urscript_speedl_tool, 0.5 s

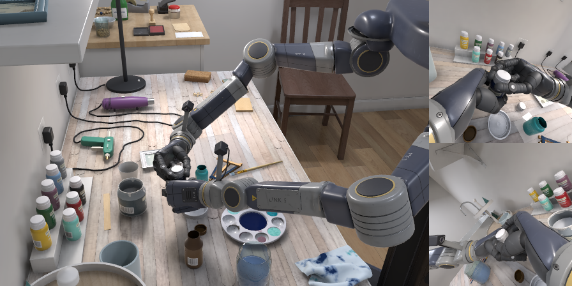R -71 611 835, 46 10 -88, -88 -10 -47, 5, tips 20 34 123, 16 61 124, 7 46 60, -10 43 56, -22 42 51. L -80 669 869, -17 55 82, 98 1 20, 0, tips 19 -38 121, 22 -50 122, 5 -51 121, -11 -43 54, -22 -42 50. Camera 768, 1 53 85, 100 -2 0

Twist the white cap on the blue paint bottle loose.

speedl(in_tool([0.000, 0.000, 0.000, 0.00, 0.00, 0.00]), a=5) # right
rq_move(199) # right
set_thumb([-0.006, -0.022, 0.002]) # right
set_index([-0.002, 0.030, 0.003]) # right
set_middle([0.000, -0.007, 0.021]) # right
set_ring([0.001, -0.004, 0.011]) # right
set_little([0.000, -0.004, 0.013]) # right
speedl(in_tool([0.000, 0.000, 0.000, 0.00, 0.00, 0.00]), a=5) # left
rq_move(255) # left
set_thumb([0.000, 0.000, 0.000]) # left
set_index([0.001, -0.002, 0.000]) # left
set_middle([-0.001, -0.003, 0.001]) # left
set_ring([0.000, 0.000, 0.000]) # left
set_little([0.000, 0.000, 0.000]) # left
